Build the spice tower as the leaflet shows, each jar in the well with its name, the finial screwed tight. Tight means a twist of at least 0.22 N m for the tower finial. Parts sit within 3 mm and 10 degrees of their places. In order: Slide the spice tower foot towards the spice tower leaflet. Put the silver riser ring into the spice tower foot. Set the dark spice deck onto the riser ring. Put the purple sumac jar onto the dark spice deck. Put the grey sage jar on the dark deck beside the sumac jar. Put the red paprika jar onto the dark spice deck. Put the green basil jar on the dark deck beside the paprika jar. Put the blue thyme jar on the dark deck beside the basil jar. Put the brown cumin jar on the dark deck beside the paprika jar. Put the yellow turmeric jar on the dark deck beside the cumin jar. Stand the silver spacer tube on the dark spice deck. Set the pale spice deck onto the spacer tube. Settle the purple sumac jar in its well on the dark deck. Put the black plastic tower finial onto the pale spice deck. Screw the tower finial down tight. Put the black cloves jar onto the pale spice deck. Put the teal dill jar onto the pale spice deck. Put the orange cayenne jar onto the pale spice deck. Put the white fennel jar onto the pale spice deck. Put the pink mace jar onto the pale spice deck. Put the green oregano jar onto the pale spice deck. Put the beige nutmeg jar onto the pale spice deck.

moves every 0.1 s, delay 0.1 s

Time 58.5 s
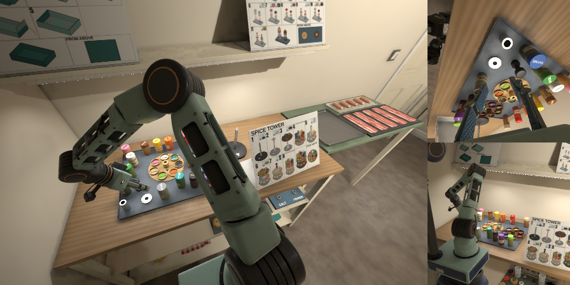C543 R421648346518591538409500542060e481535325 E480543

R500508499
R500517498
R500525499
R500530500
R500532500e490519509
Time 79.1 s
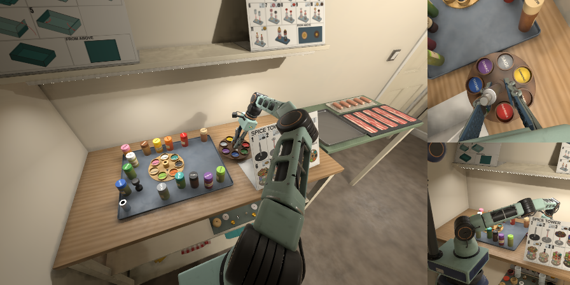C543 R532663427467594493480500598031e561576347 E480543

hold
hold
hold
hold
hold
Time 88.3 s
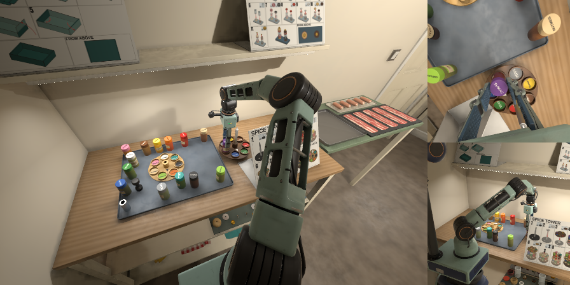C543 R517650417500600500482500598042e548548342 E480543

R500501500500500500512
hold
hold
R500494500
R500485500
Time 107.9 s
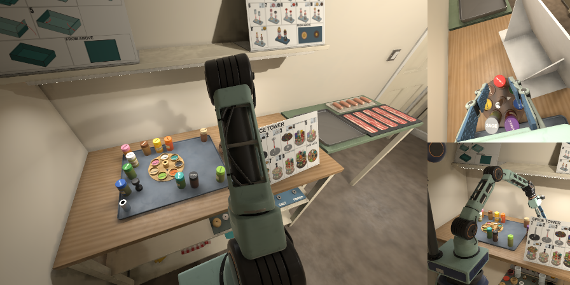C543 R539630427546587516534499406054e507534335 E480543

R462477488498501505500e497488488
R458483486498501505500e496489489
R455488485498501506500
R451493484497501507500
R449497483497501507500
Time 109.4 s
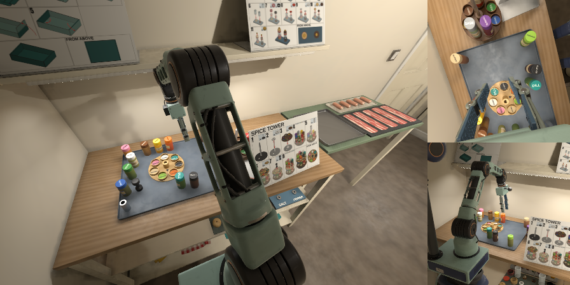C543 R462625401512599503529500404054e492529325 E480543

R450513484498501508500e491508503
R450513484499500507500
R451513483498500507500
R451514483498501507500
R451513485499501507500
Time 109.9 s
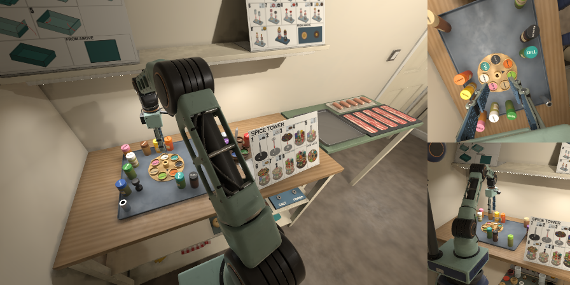C543 R434632392498600499528499404054e485534326 E480543

R450513484499501507500
R450514484499501507500
R453515484499501506500
R455514485499500505500
R461513487499500503500
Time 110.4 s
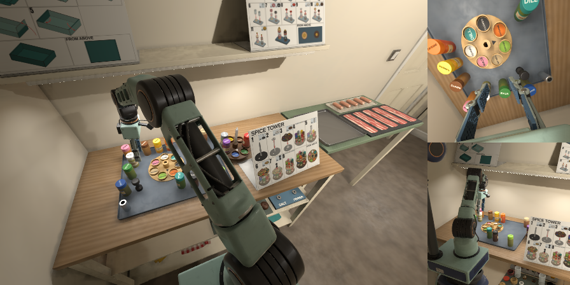C543 R407640383487599496526500403054e474542326 E480543

R470513490
R480512493500500502500
R490509497
R498506500
hold
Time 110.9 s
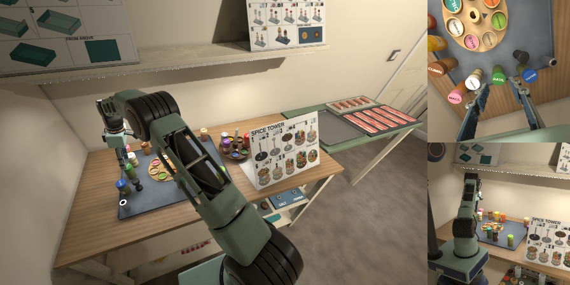C543 R393647378483598495526500403054e467550326 E480543

R500502500
hold
R500500500
hold
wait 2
R501508499
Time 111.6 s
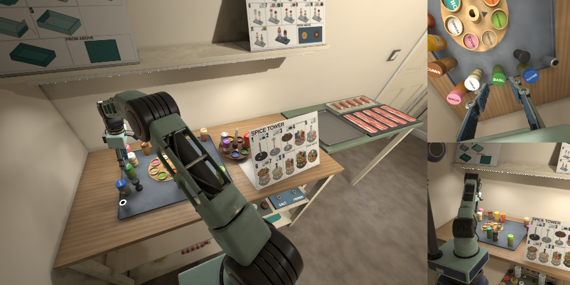C543 R393647378483598495526500404054e467550326 E480543

R501516499
R501519499
R500517500
R500513500
R500509500
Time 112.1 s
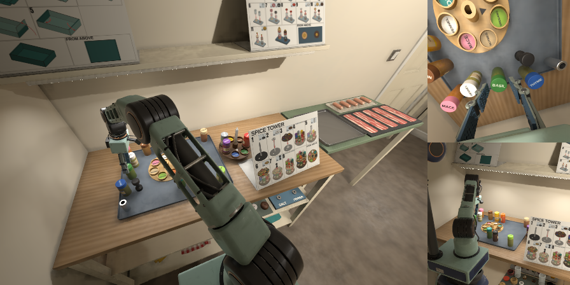C543 R393655378483598495526500404054e466553327 E480543

hold
hold
hold
R500500500500500500479
hold
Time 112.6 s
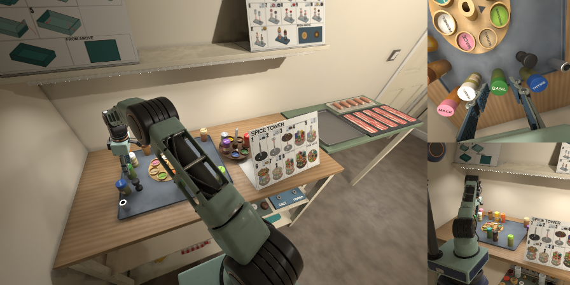C543 R393657378483598495526500404054e465554328 E480543

hold
hold
hold
hold
R503496501
R509488502
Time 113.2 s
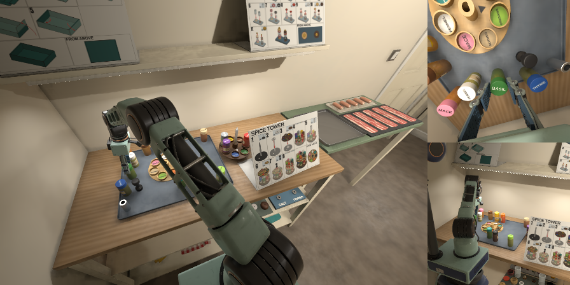C543 R393657378483598495526500404042e465554328 E480543

R520480505500499500500e517481502
R534476509500496499500
R544477511500493499500
R548479512499490500500
R548481512499488500500
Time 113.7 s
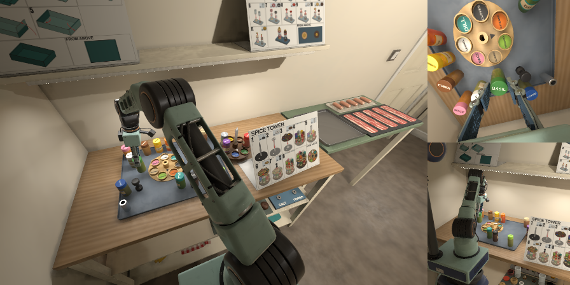C543 R410646382484599495533501406042e475543328 E480543

R549483513499487499500
R550485512499487499500
R551485512499486500500
R551485512499485500500
R549486513500484499500
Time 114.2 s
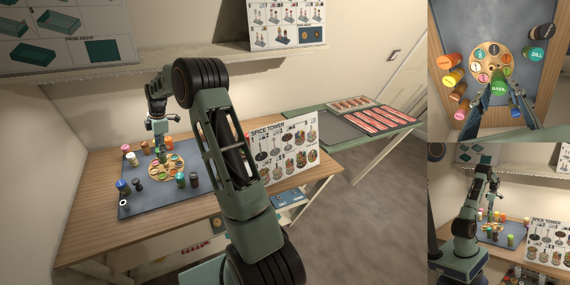C543 R437637389485598490557500417042e492534330 E480543

R550487513500484499500
R550488512499484500500e528496505
R551488513499483500500e527498505
R551488514500483499500e524499504
R550488513500483499500
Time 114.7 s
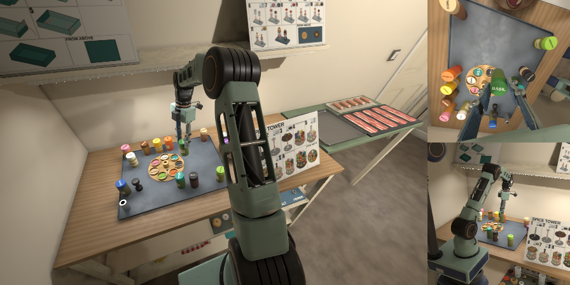C543 R465630396489598486580500439042e507530332 E480543

R550489513500483500500
R552490513500483500500
R552492513500483499500
R551492513499483499500
R551494513499484499500
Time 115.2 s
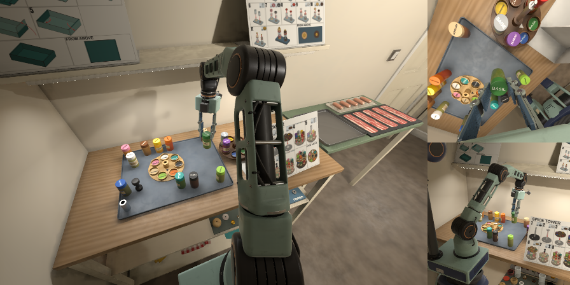C543 R494625403495598483595500468042e519531334 E480543

R551496513500484500500
R552497513500484500500
R552500513500486500500
R551505513500487499500
R548510512500487499500
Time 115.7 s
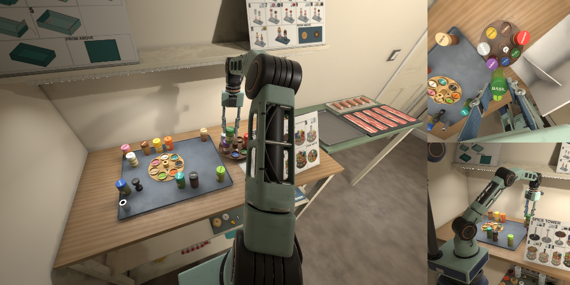C543 R522624411499598482600500497042e530535337 E480543

R543514511500489499500
R534521509501491500500
R526528507501492500500e515515507
R517531504500494499500
R508530502
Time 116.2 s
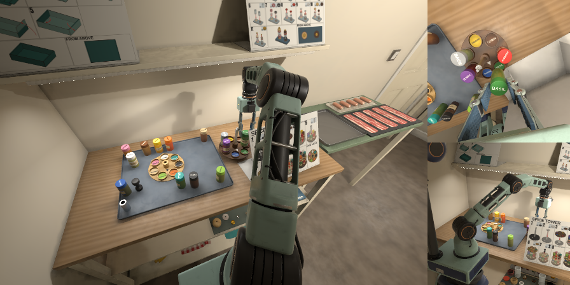C543 R542635416503598482599500516042e539544342 E480543

R502523501501499500500
R501514500
R501507500500500500500
R500503500
R499501500
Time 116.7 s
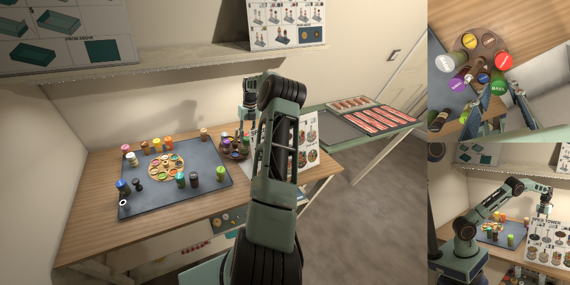C543 R543645416503598483598500517042e540549345 E480543

hold
hold
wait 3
R500503500501500500500
R501507499
R501508499
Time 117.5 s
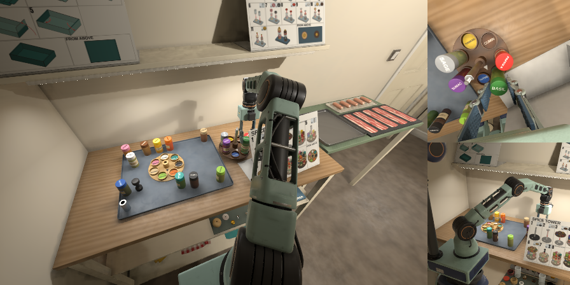C543 R543645416504598483598500517042e540549345 E480543

R501507500500500501500
R500508500
R500508500
R500505500
hold
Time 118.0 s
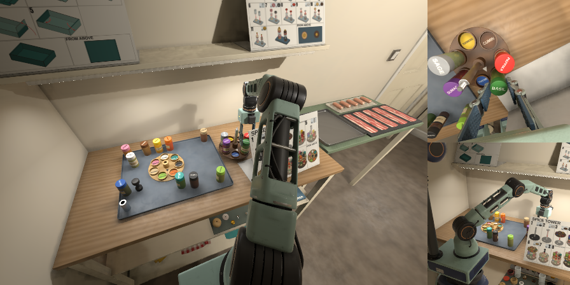C543 R544650416503599483598500517042e541550345 E480543

hold
R500500500500500500515
R499500500500500500512
hold
hold
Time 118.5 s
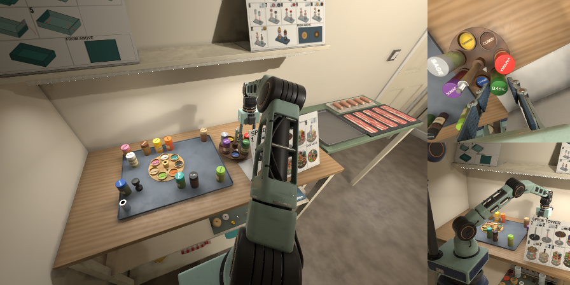C543 R544650416503599483598500517053e541550345 E480543

R500498500
R501490500
R500479500
R500465500501501500500
R500456500501503500500
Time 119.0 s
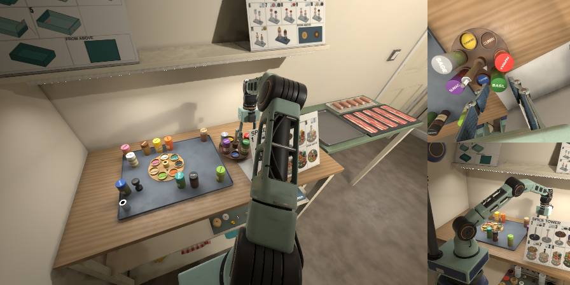C543 R543646416503599483598500517054e541548344 E480543

R499456499501504500500
R495462498501504500500
R485473494501504500500
R475482490502504500500
R463490486502505500500
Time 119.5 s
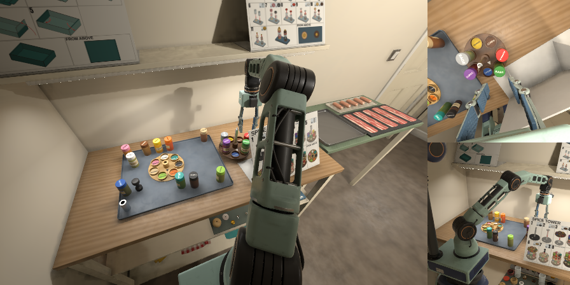C543 R540625415502599486599500511054e538538338 E480543

R455495482502507500500e487477482
R452499480502508500500
R452500480503508501500
R451503480503508501500
R451504480503508500500
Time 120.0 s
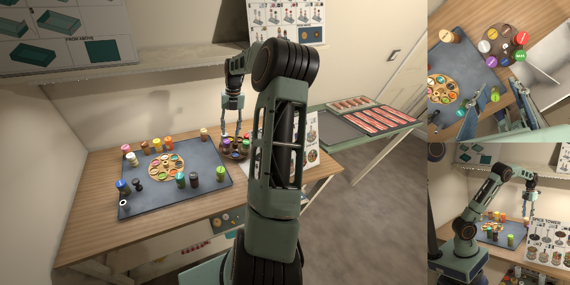C543 R519622406501600490600499499054e530526329 E480543

R452505480503508500500
R452506480503508500500
R452506480503509500500
R452506480503509500500
R452507480504509500500
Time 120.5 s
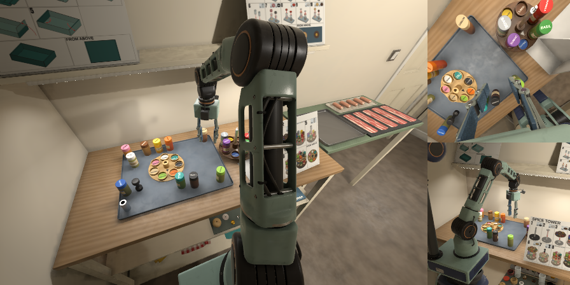C543 R490625394500600497598499482054e518519321 E480543

R452508480504509500500
R453508481503508499500e481500495
R453508481503508499500
R452509480503509499500
R452508480503509499500
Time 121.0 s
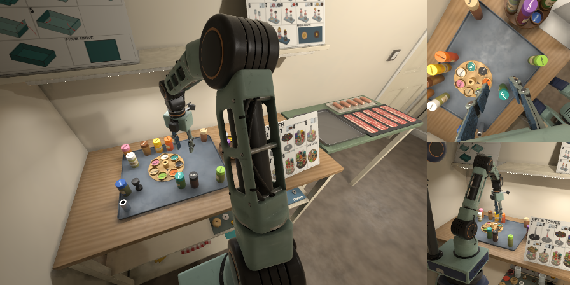C543 R463630383502600504594499465054e506518317 E480543

R451508481503509499500
R452509481503508499500
R453509480503507499500
R452509480503508499500
R452509480503507499500
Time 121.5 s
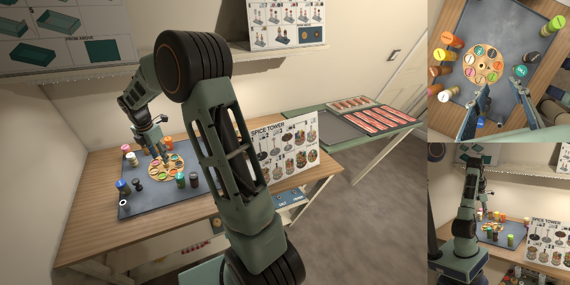C543 R437634372506599509587499450054e490522315 E480543

R452510480503507499500
R452510480503507499500e469519497
R454510481503506499500
R456511482502505500500
R459511483501504500500
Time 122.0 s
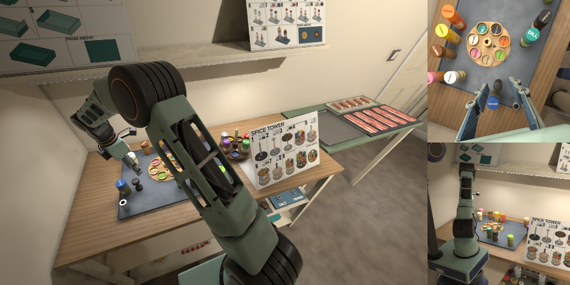C543 R410640361511599513579499439054e471532313 E480543

R466511486501502500500
R475510490
R486508494
R495507498
R499505500
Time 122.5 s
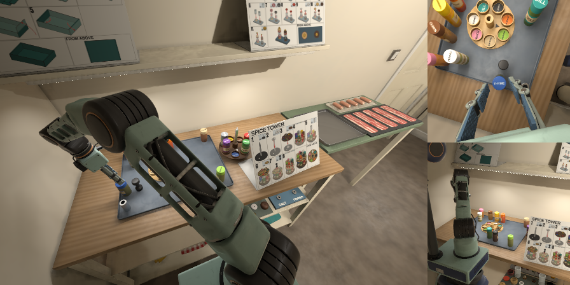C543 R394645354512598513577499436054e460543311 E480543

R500503500
hold
hold
hold
R500508500
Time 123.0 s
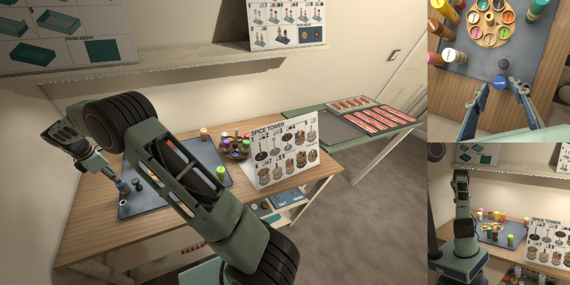C543 R394647354511598513577500436054e459543311 E480543

R501517500
R501521500
R500519500
R500515500
R500509500
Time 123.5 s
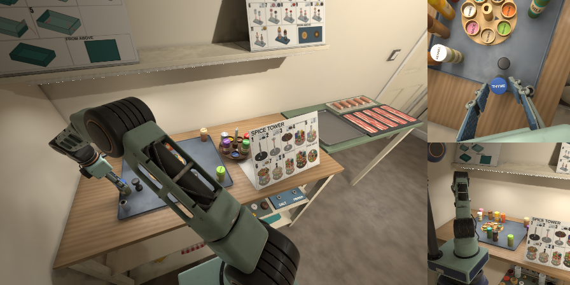C543 R394656354511598513577500436054e457546312 E480543

hold
hold
hold
R500500500500500500479
hold
hold
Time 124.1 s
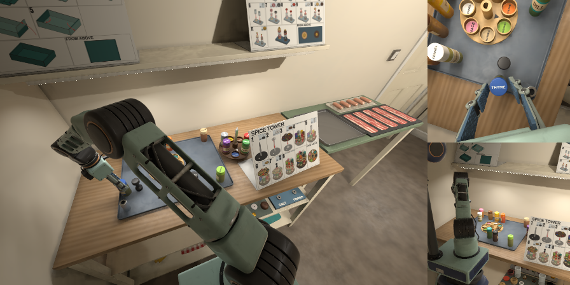C543 R394657354511598513577500436053e457547312 E480543

hold
hold
hold
R500494500
R500484500
R500470501500501500500
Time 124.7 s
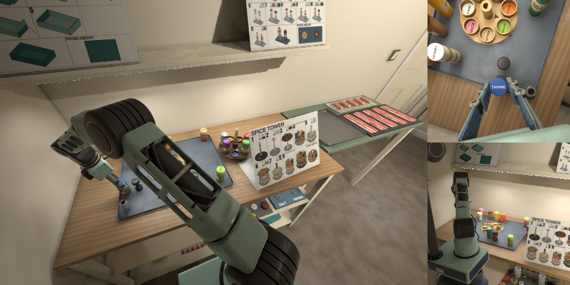C543 R394656354511598513577500436042e457547312 E480543

R501458501500503500500
R507454503500504500500
R517458507500505500500
R528464512500505500500e524476502
R537470516500506499500
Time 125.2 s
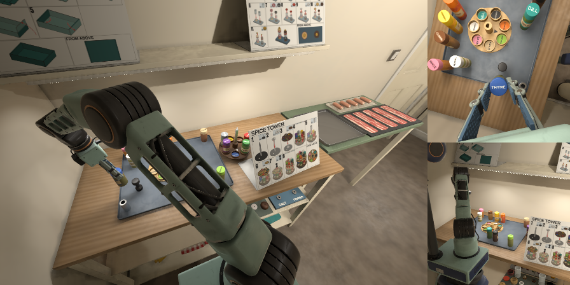C543 R398636356511598513573501432042e463537309 E480543

R543476518499507499500
R546481518499508499500
R549485520500508499500
R550487520500508500500
R549489520500509500500
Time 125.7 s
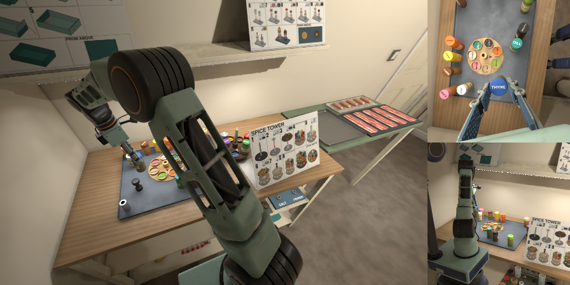C543 R421623365513598511564500423042e479524310 E480543

R549491520500510499500
R551493521500510499500
R551494521500509499500
R551494521500509500500
R550495521500509500500
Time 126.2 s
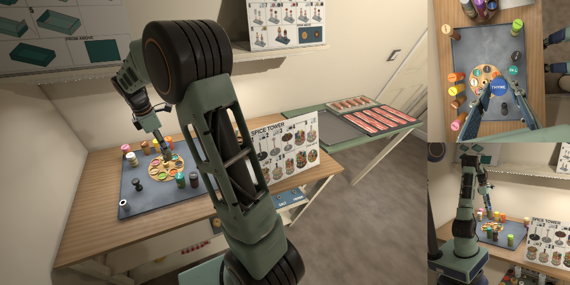C543 R449619377515598509549500413042e492518309 E480543

R551496521500510499500
R550496521500510499500e518499507
R550497521500510500500
R552498521500509500500
R551500521500509499500
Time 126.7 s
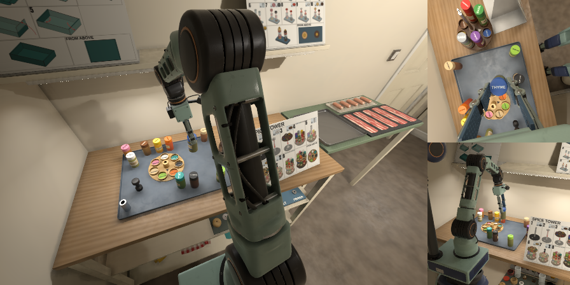C543 R477617389516599506532500405042e502516311 E480543

R551501521500509499500
R550503521500508499500
R550504521501508499500
R549508520501508500500
R549511520501508500500
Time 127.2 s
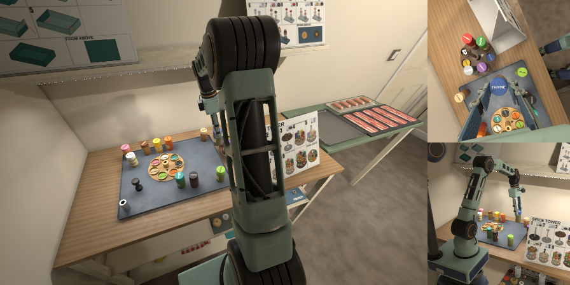C543 R505618400518598502516500401042e509518318 E480543

R545516518500507500500
R537521516500505499500
R526528511501504499500
R515535506501505499500
R506536502
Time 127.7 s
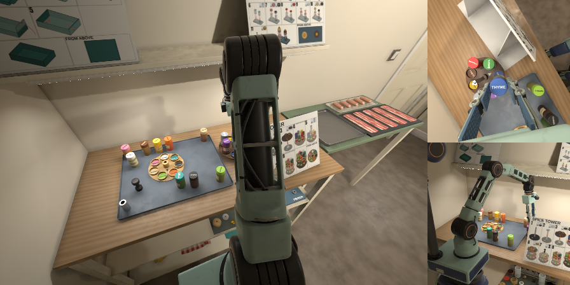C543 R527628409518598500504500400042e515525328 E480543

R501533501500501500500
R500525500
R500516499e504505505
R500508499e504501502
R500503500
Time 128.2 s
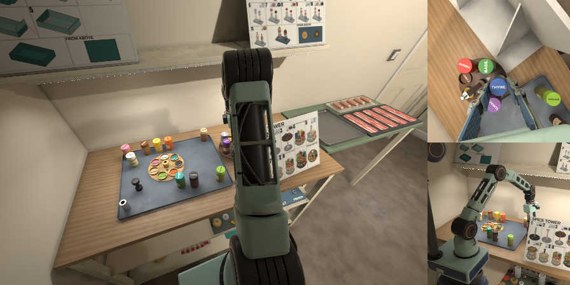C543 R529644410518598500500500400042e516531334 E480543

hold
hold
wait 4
R500503500
R501507500
R501508500
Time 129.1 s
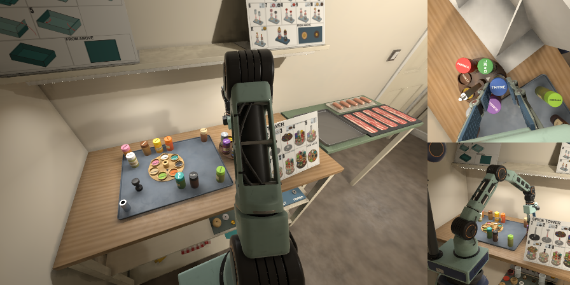C543 R529646410518598500501500400042e516532335 E480543

R500507500
R500508500
R500508500
R500505500
hold
